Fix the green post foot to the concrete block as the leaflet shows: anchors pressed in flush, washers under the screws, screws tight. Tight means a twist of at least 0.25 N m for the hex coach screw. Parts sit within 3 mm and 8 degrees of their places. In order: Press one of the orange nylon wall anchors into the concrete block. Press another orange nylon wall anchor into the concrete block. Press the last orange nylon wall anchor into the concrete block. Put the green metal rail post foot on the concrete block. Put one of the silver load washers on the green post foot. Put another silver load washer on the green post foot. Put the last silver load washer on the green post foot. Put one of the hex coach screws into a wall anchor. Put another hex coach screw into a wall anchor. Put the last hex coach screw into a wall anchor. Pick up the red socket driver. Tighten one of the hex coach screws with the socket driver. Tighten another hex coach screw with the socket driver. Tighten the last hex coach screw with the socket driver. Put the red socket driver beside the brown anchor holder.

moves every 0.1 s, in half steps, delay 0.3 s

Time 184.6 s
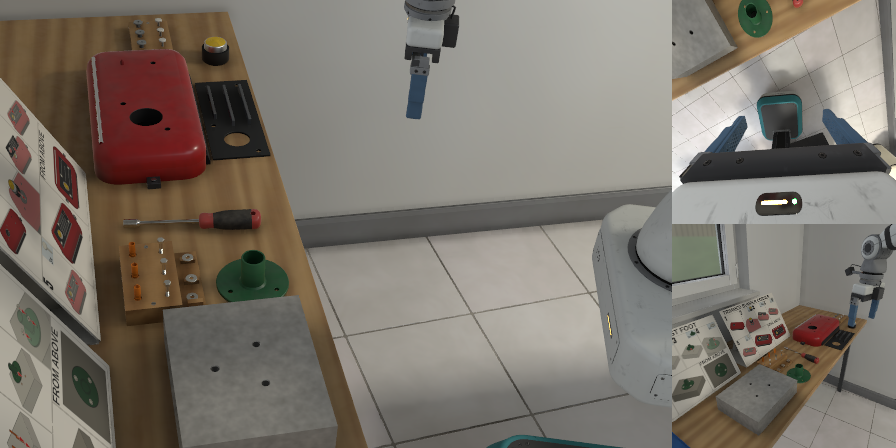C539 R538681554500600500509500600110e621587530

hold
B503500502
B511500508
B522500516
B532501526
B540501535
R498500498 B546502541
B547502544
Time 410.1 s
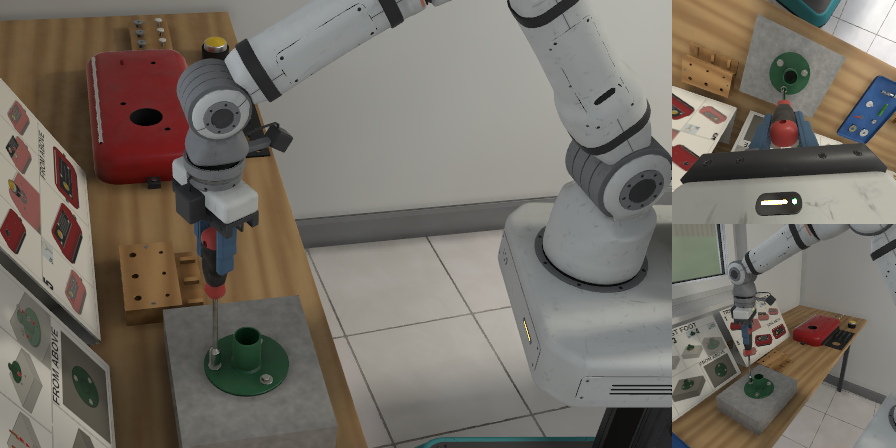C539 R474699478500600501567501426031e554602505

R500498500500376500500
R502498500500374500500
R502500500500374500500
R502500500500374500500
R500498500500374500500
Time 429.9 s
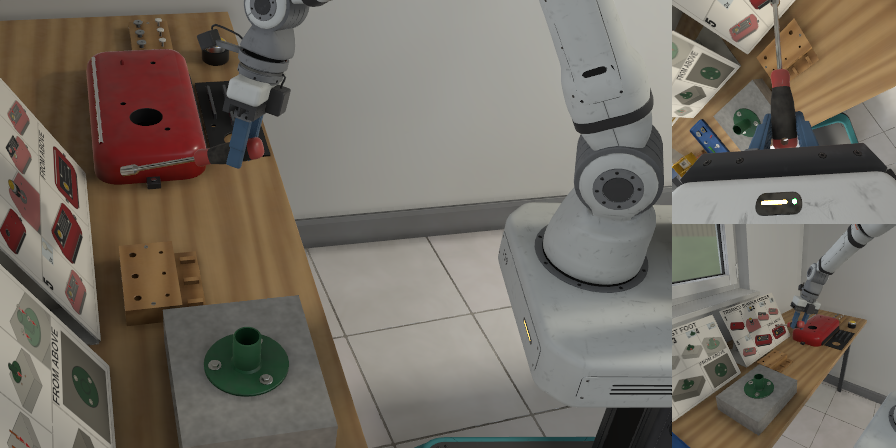C539 R476705539480595477526527593031e562596534

R492574584518478522500
R492580584516480520500
R493584580516484520500
R494588572515486518500
R496598554512490513500
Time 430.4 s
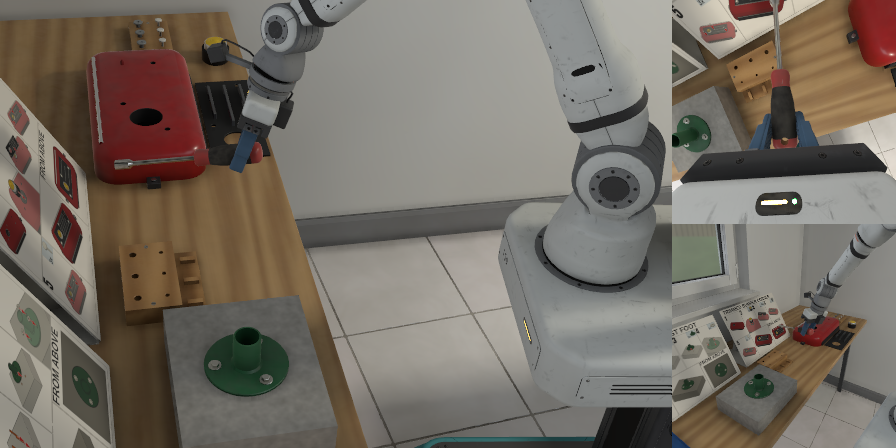C539 R474720558468594490502511599031e557600541

R496606536508494508500
R496606518505496505500
R499594506
R500570502500500502500
R498548500
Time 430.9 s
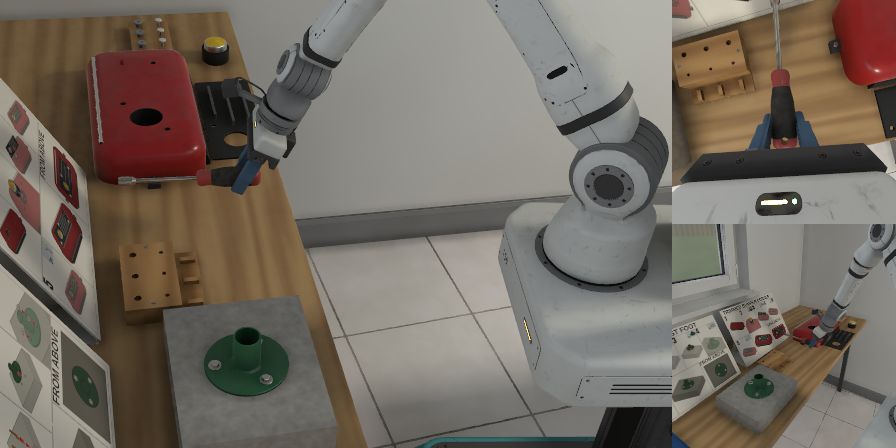C539 R473744574457590496490500599031e544613554

R498534500
R498528500
R500516500
hold
hold
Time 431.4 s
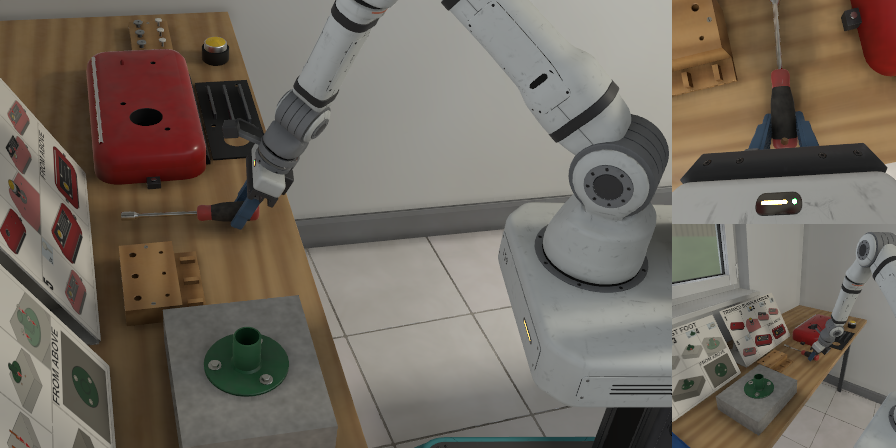C539 R473762574457590496489499599031e535625559

hold
R500500500500500500518
hold
hold
hold
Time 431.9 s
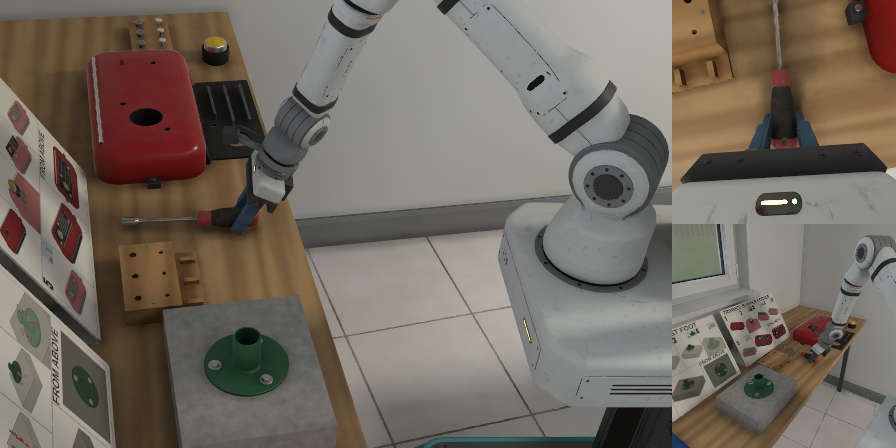C539 R473764574457590496489499599031e534626559

R500496498
R500480498
R500460500
R500436500
R502422500
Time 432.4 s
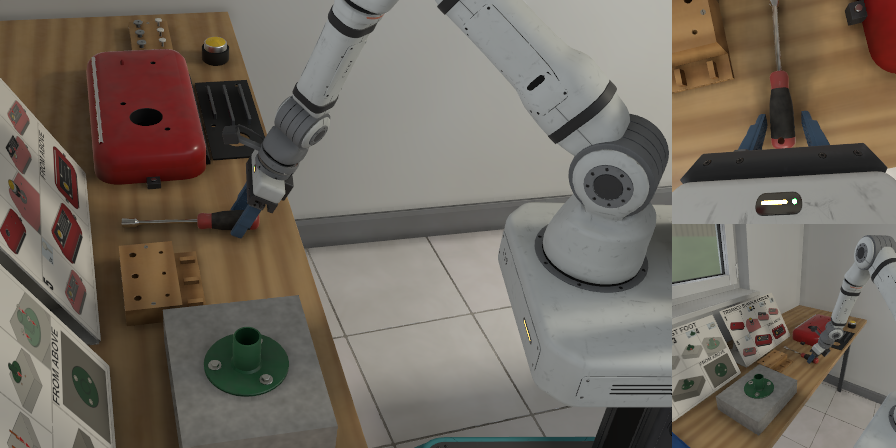C539 R473763574457590496489500599049e534626559

R511416496
R524418491500500500531
R547422482
R568426472
R583434467
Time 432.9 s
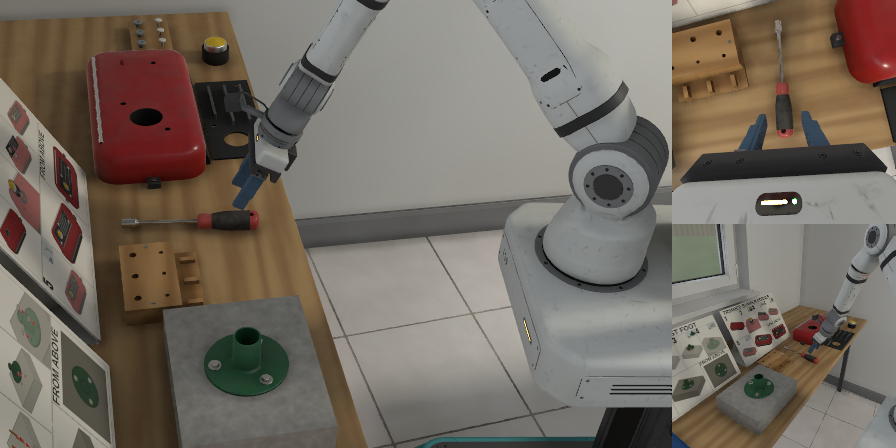C539 R474746574456590496489499599049e543615555

R585444467
R570458472
R547472480
R523488491
R509498498
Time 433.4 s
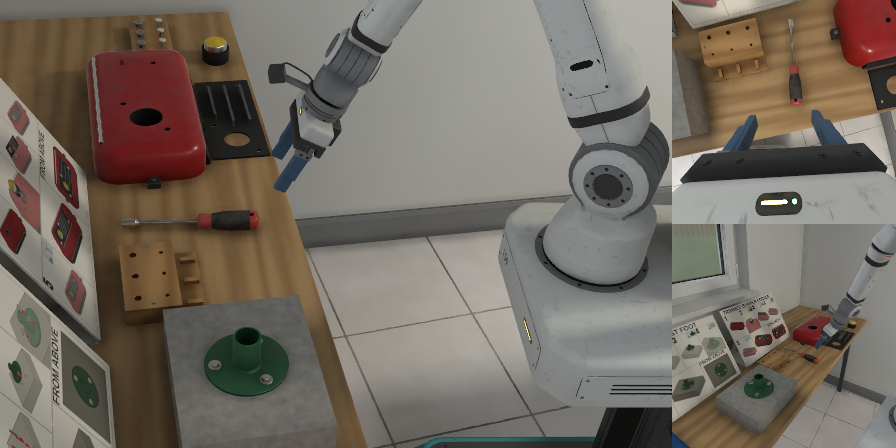C539 R492729567456590496489499599080e561599547

hold
hold
hold
hold
hold
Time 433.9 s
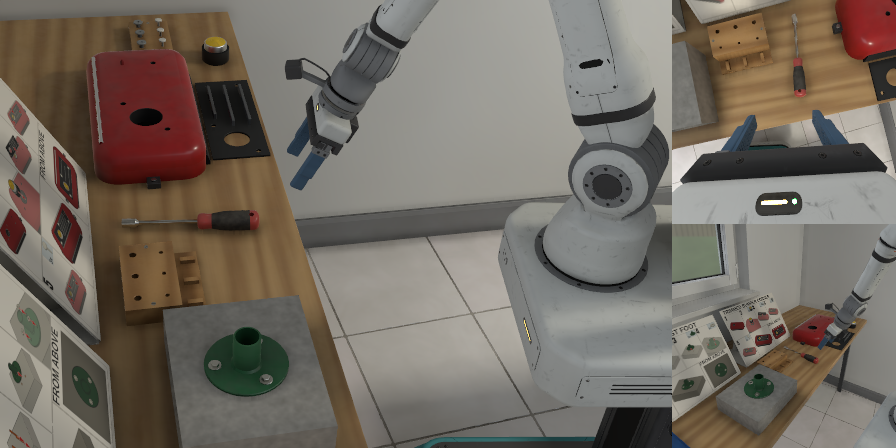C539 R496726565456590496489499599080e567595544

hold
hold
hold
hold
hold
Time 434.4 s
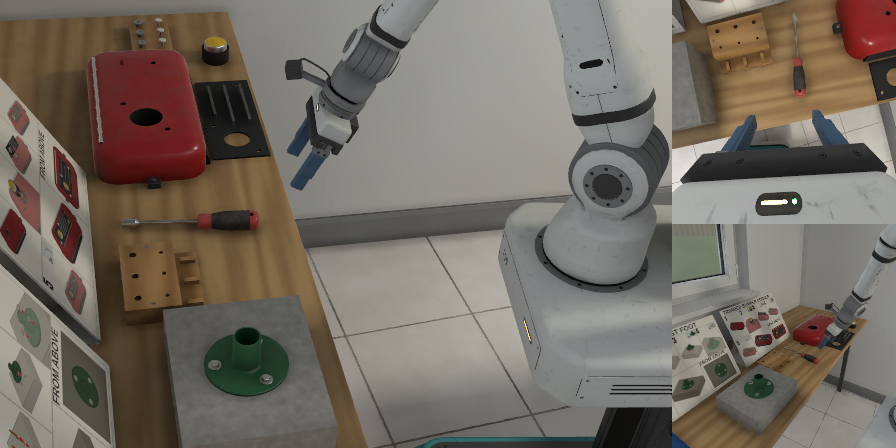C539 R496726565456590496489499599080e567595544

done
